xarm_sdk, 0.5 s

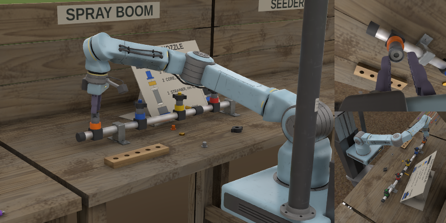R 588 375 950, 10 6 -99, 65 -76 1, 26. Base. Camera -745 1193 1375, 74 -62 -27, -64 -77 1
arm.set_servo_cartesian([587.9, 374.7, 950.4, 179.1, -6.6, 41.0])
arm.set_gripper_position(312)
base.move(0.0, 0.0, 0.0)

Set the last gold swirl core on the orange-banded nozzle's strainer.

arm.set_servo_cartesian([586.5, 372.6, 958.7, 179.2, -6.5, 41.0])
